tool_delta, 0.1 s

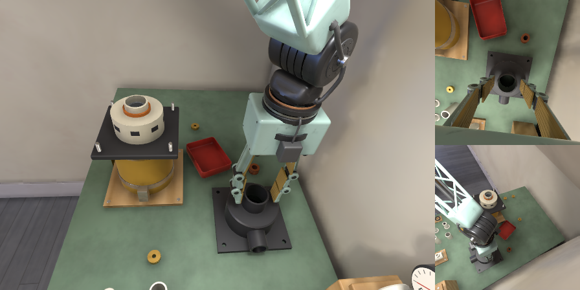R 137 465 329, 0 100 0, 99 0 10, 78. Camera 581, 7 70 71, 100 -9 0

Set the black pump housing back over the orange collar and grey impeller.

R500500516500500500500
